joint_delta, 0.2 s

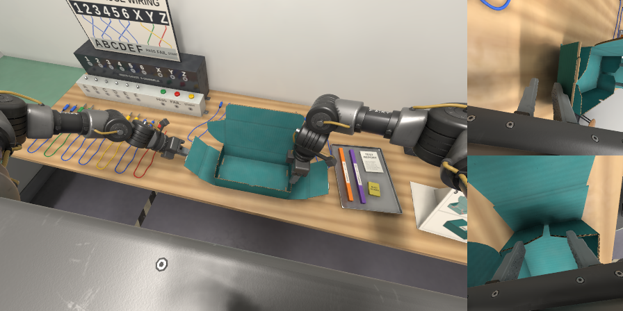R joints 75 17 -102 88 -72 -14 69, 495 -132 85, 1 0 -100, -100 -1 -1, 66. L joints 66 53 -111 92 -16 10 -60, 500 259 69, 21 -64 -74, -16 -77 62, 23. Torso joints 862. Base. Camera 116 14 743, 52 10 -85, 20 -98 0

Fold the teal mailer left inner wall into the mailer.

R496498497485505506488501 L523484499547490443529539 T499 B500500500
